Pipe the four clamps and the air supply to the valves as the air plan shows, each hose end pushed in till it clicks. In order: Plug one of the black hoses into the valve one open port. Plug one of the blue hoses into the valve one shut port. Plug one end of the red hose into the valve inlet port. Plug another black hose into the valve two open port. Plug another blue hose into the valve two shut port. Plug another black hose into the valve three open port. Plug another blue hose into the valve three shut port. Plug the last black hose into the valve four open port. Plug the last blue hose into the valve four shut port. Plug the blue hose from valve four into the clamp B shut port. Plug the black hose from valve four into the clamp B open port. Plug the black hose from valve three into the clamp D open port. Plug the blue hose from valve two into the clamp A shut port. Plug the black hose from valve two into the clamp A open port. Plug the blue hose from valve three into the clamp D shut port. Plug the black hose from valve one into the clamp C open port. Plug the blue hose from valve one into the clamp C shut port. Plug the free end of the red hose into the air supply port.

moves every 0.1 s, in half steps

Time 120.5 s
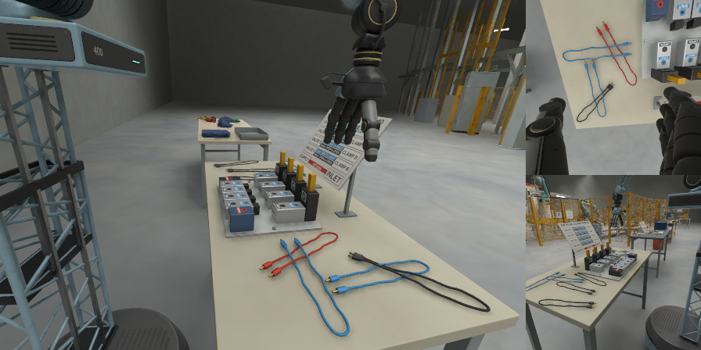C519 R556526398500600500490500600152t500408676i530590678m500590678r470590678e478372404

hold
B499500497
B495500488
B490500476
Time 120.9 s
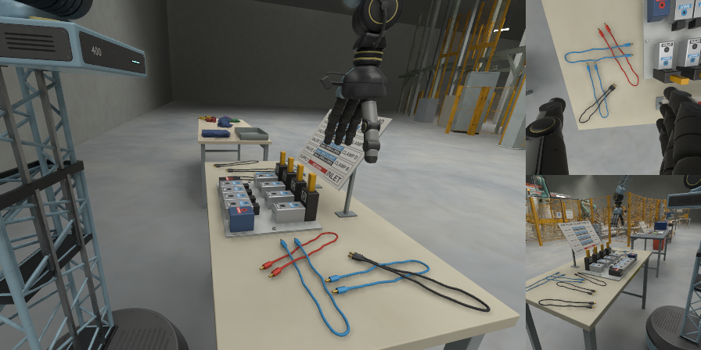C519 R555527394500600500493500600152t500408676i530590678m500590678r470590678e477372402

R497498495 B485500464
R497498495 B481501453
B477501444
R499500496 B474501437
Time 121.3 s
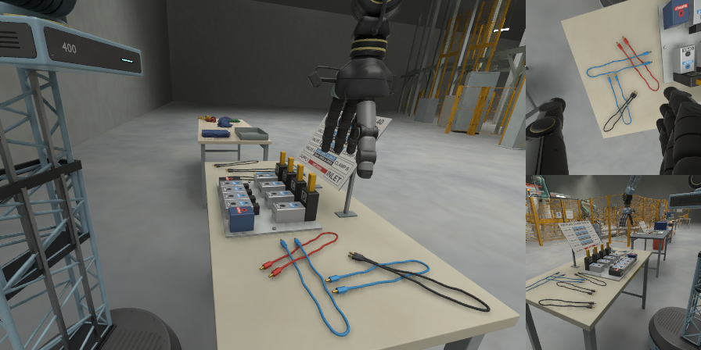C519 R543527365500600500507500600152t500408676i530590678m500590678r470590678e468372386

B472502432
B471502427
B470502428
B470502429
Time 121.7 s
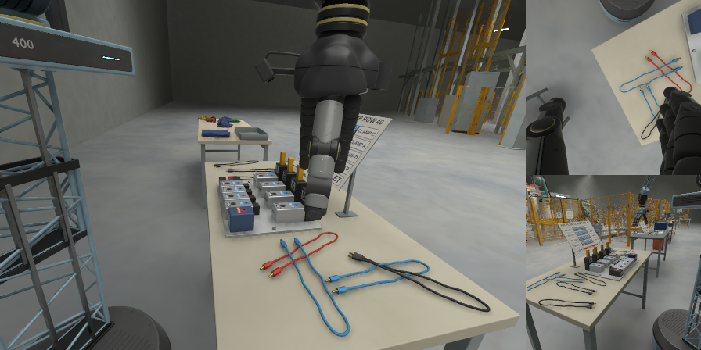C519 R518527327500600500529500596152t500408676i530590678m500590678r470590678e450372364

B472502432
B474502437
B476501444
B480501453
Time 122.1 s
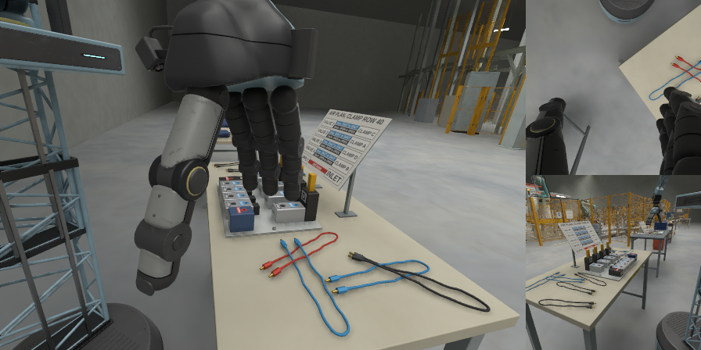C519 R490527300500600500545500589152t500408676i530590678m500590678r470590678e429372348

R501498504 B485501462
R502500501 B489501473
B494501486
R503500503 B496500500
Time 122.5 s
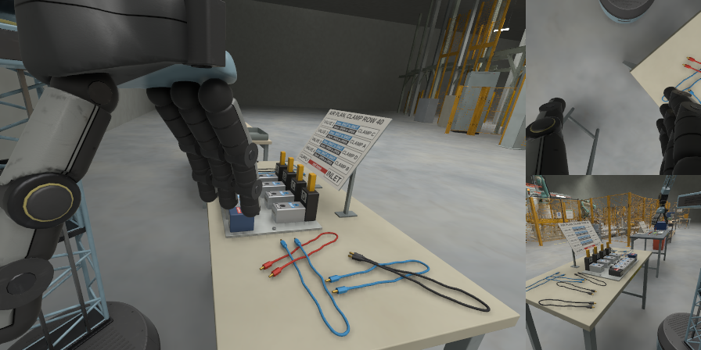C519 R479526292501600500551500586152t500408676i530590678m500590678r470590678e419372343

B491500514
B482500529
R497496505 B473499544
R498496507 B465499557
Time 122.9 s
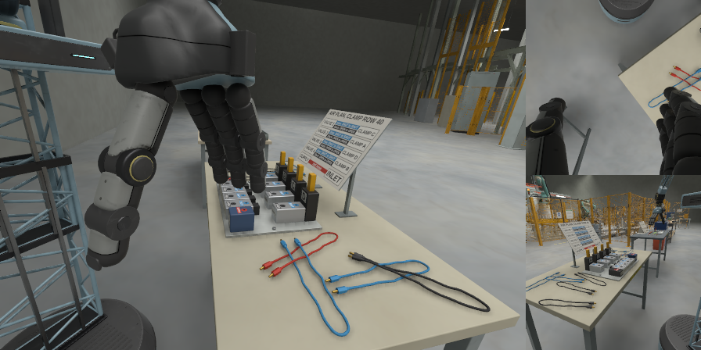C519 R482526307500600500545500589152t500408676i530590678m500590678r470590678e418372353

B460498564
R498500502 B458498568
B459498567
B461498562
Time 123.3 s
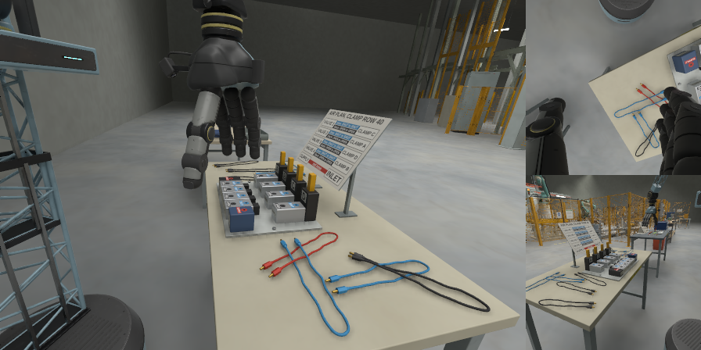C519 R483526352500600500525500597152t500408676i530590678m500590678r470590678e412372380

B466498554
B473499542
R502500496 B483499527
R503502492 B493500513
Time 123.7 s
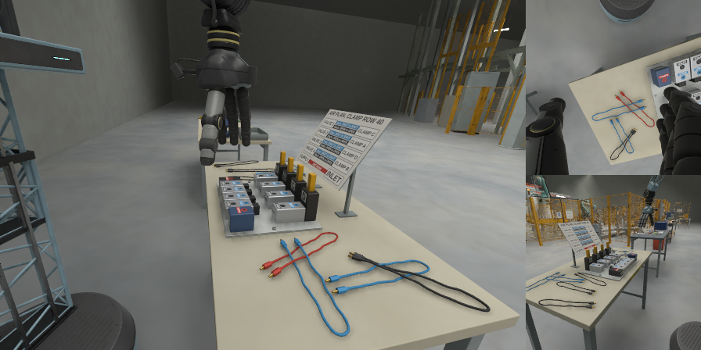C519 R479526374500600499514500599152t500408676i530590678m500590678r470590678e405372397

B506500509
R502502496 B519500518
R504502502 B533500532
B544501544
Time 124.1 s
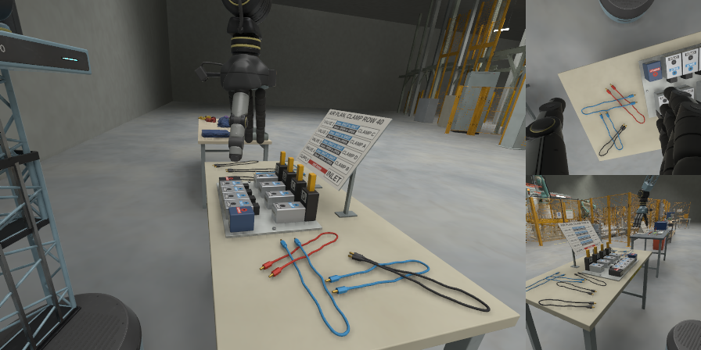C519 R492526386501600500506500600152t500408676i530590678m500590678r470590678e414372402

R503502505 B553502554
B559503561
R501500502 B563503563
B562503563
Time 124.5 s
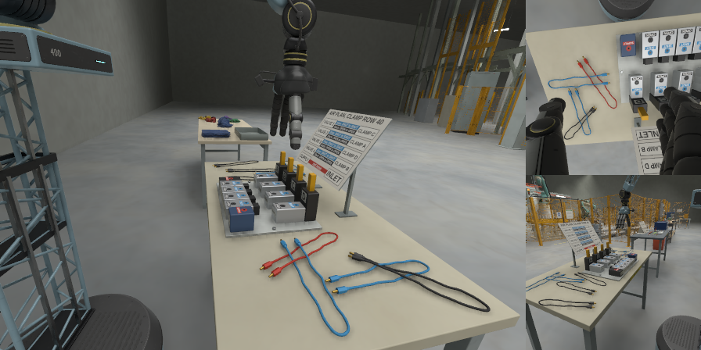C519 R522526422500600500488500599152t500408676i530590678m500590678r470590678e440372423

B557503560
B550502552
B540501541
B528501529
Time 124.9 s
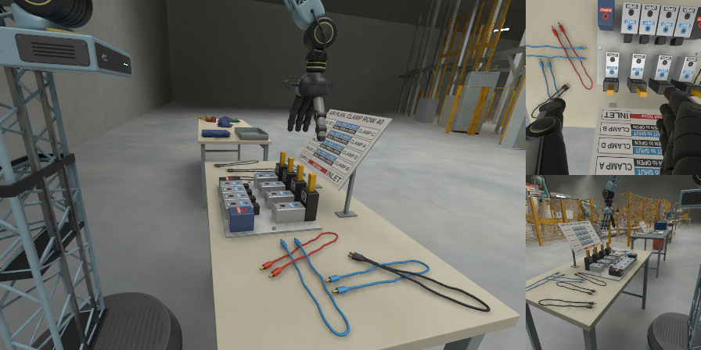C519 R540527454500600500474500597152t500408676i530590678m500590678r470590678e460372445

R497498496 B514500516
R497496494
hold
hold
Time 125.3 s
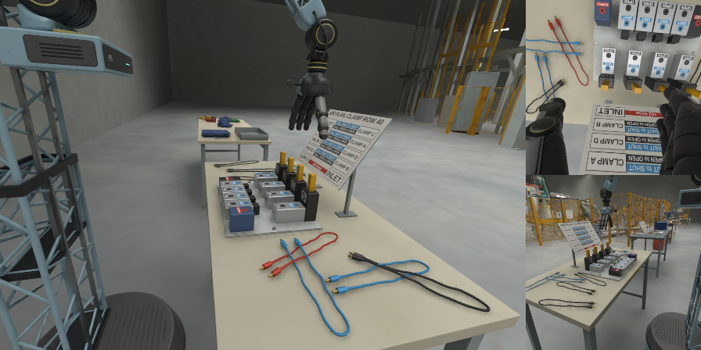C519 R540526457500600500473500596152t500408676i530590678m500590678r470590678e463372448

hold
hold
hold
hold
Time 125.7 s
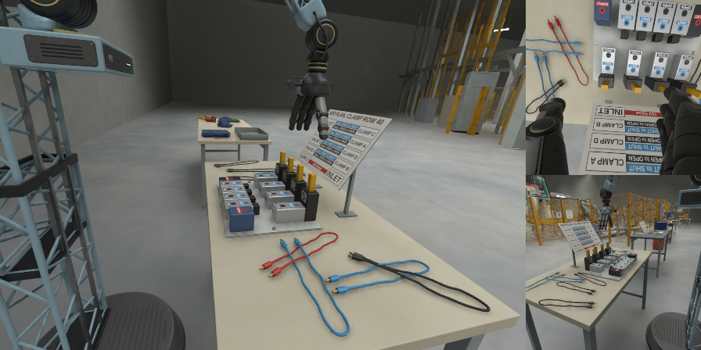C519 R541526457500600500473500596152t500408676i530590678m500590678r470590678e463372448

hold
hold
hold
hold
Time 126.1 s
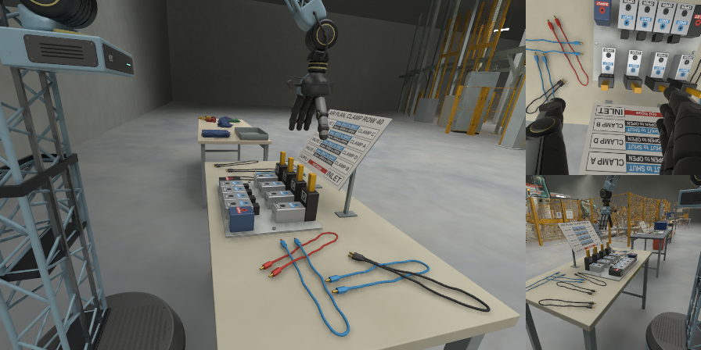C519 R541526457500600500473500596152t500408676i530590678m500590678r470590678e463372448

hold
Re496502500
R500498500
Re494504499
Re492506498
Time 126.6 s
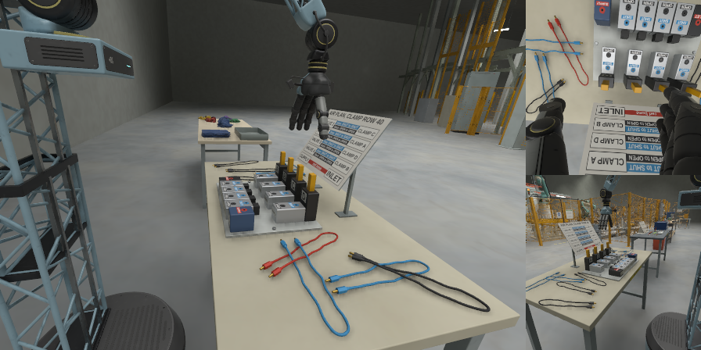C519 R541526457500600500473500596152t500408676i530590678m500590678r470590678e462373448

Re491510500
Re489508499
Re489510499
Re489510499
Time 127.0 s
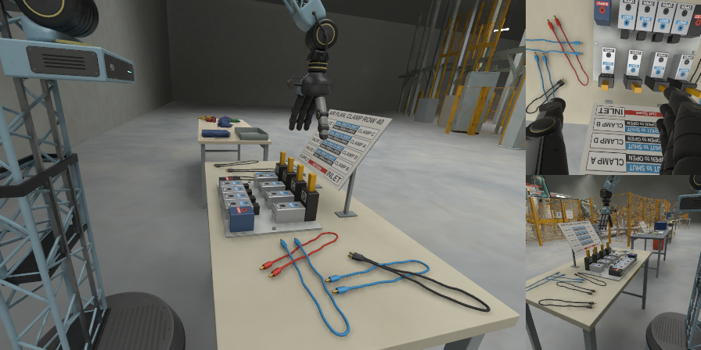C519 R541526457500600500473500596152t500408676i530590678m500590678r470590678e460375448

Re488512498
Re485514498
Re485516498
Re483516497
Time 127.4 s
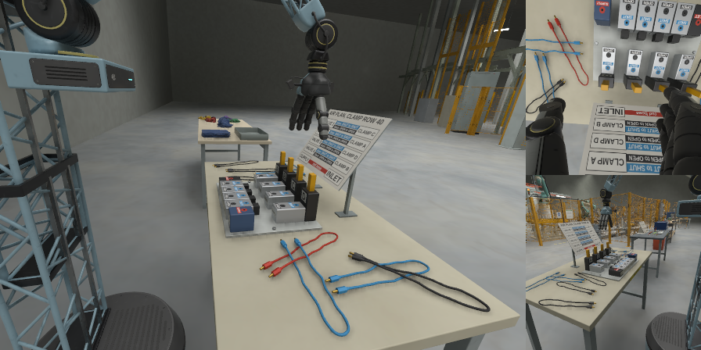C519 R541526457501600500473500596152t500408676i530590678m500590678r470590678e457378447

Re483518497
Re482520499
Re482520499
Re483522497
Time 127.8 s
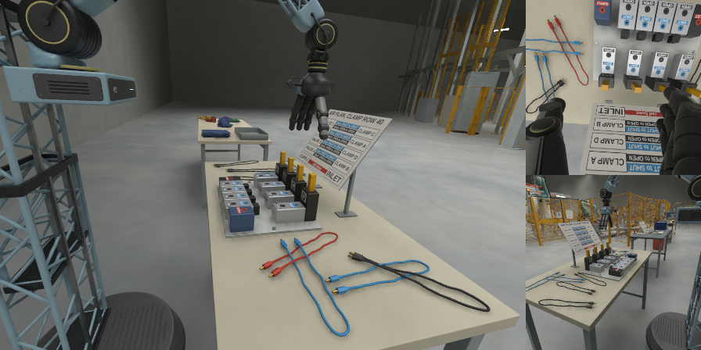C519 R541526457500600500473500596152t500408676i530590678m500590678r470590678e453382447

Re481522496
R500498500e481524496
Re480524498
Re482526499
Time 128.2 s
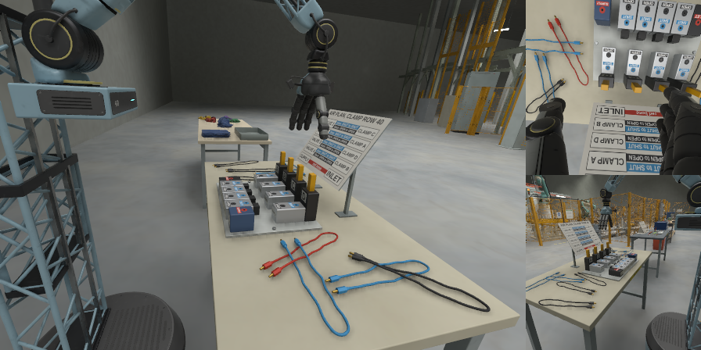C519 R541526457501600500473500596152t500408676i530590678m500590678r470590678e449387446

Re483526497
Re483526497
R500500500e483526497
Re485528498
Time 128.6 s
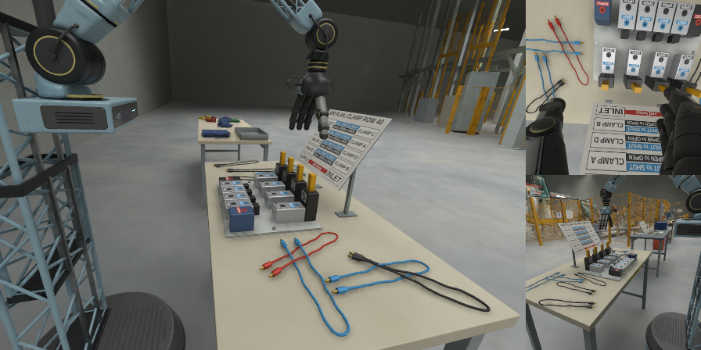C519 R541526457501600500473500596152t500408676i530590678m500590678r470590678e445392446

Re485528498
Re483528497
Re483530497
Re483530497
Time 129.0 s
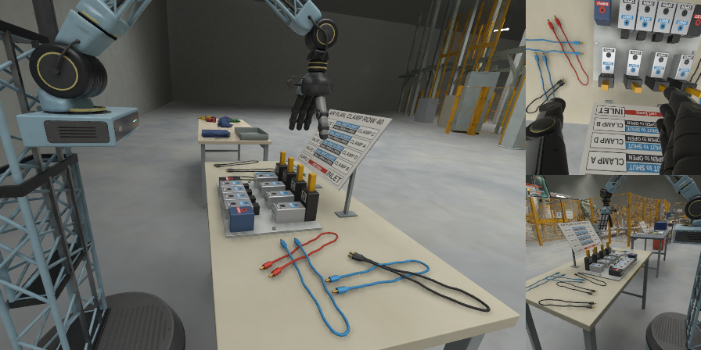C519 R541526457500600500473500596152t500408676i530590678m500590678r470590678e442398445

Re485530498
Re486530497
Re488532498
Re487532499
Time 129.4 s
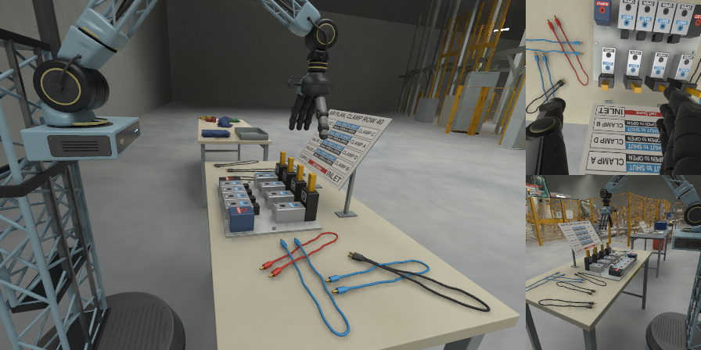C519 R541526457500600500473500596152t500408676i530590678m500590678r470590678e438404444

R500500500e488532498
Re488532498
Re488532498
Re488532498
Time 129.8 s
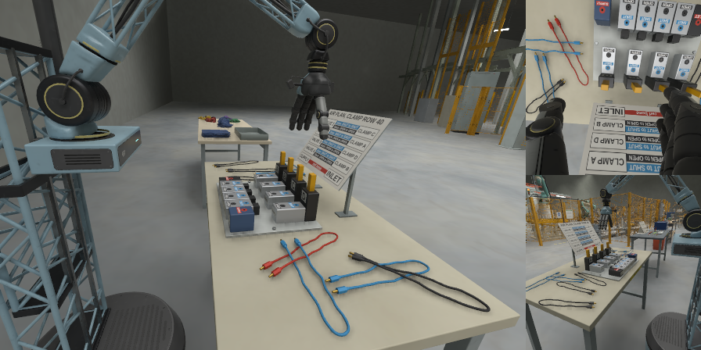C519 R541526457500600500473500596152t500408676i530590678m500590678r470590678e435411444

R500500500e489534499
Re491532500
R500502500e491526500
Re494522499
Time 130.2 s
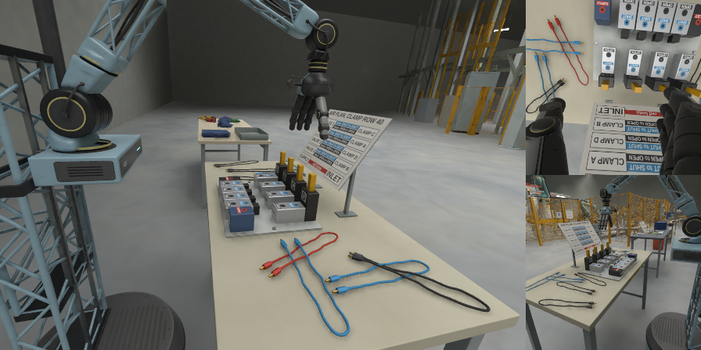C519 R541526457500600500473500596152t500408676i530590678m500590678r470590678e433418444

Re494520499
Re496518500
Re497516498
hold
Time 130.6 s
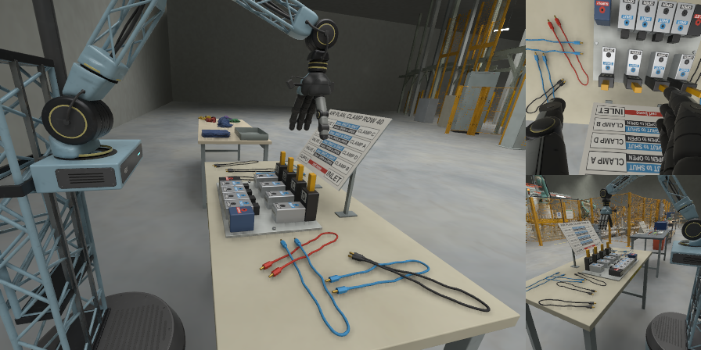C519 R541526457500600500473500596152t500408676i530590678m500590678r470590678e431421443

Re498510499
R500502500
Re499510502
hold
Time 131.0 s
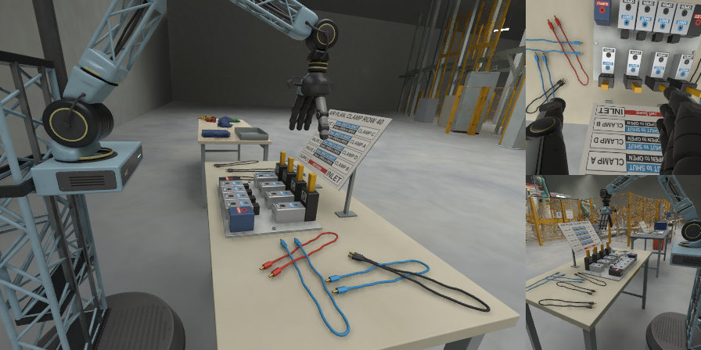C519 R541526457500600500473500596152t500408676i530590678m500590678r470590678e431423443

hold
hold
hold
E493499
E470498
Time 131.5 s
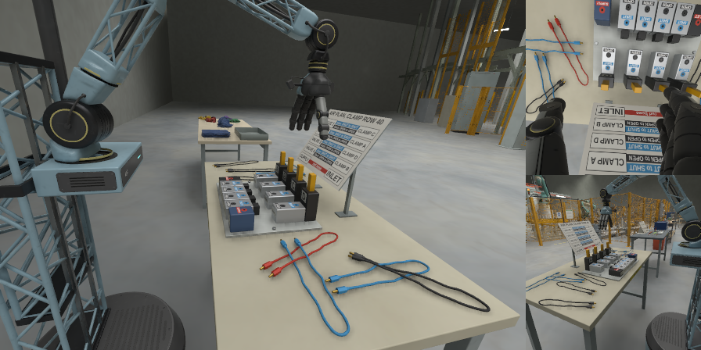C519 R541526457500600500473500596152t500408676i530590678m500590678r470590678e431423443

E438495
E410492
E398491
E408492
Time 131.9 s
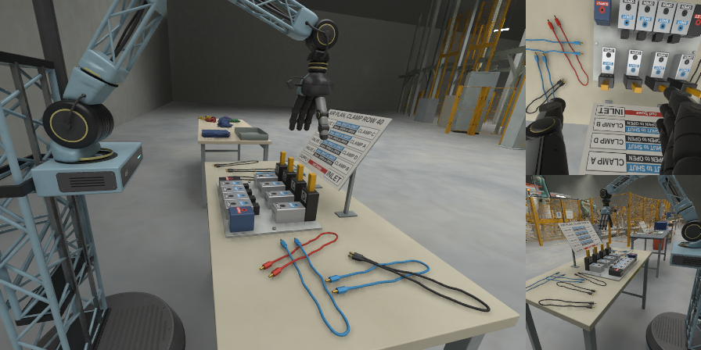C519 R541526457500600500473500596152t500408676i530590678m500590678r470590678e431423443

E437495
hold
hold
hold
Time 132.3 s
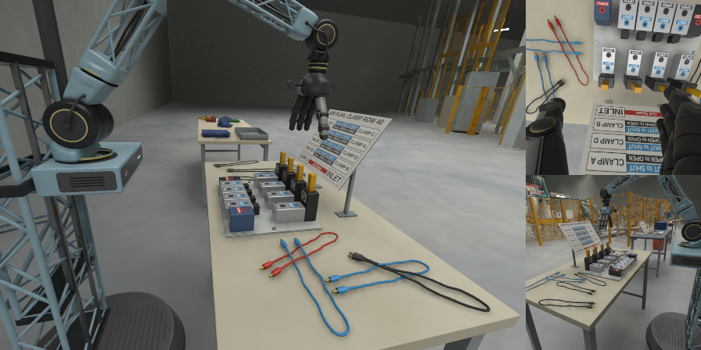C519 R541526457500600500473500596152t500408676i530590678m500590678r470590678e431423443

hold
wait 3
Ri500504498r500504498
Ri500515493r500515493
Ri500524487r500524487
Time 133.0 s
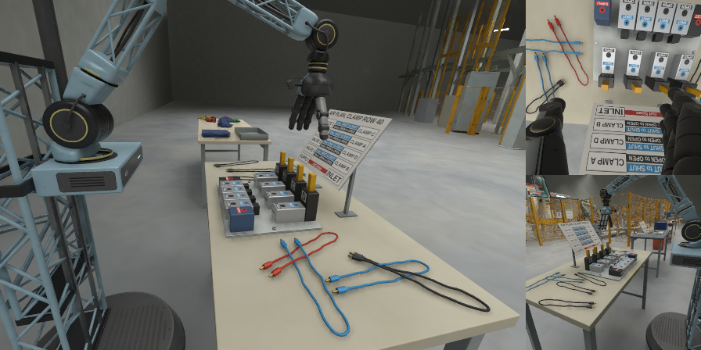C519 R541526457500600500473500596152t500408676i530600674m500590678r470600674e431423443

Ri500527483r500527483
Ri500520485r500520485
hold
hold
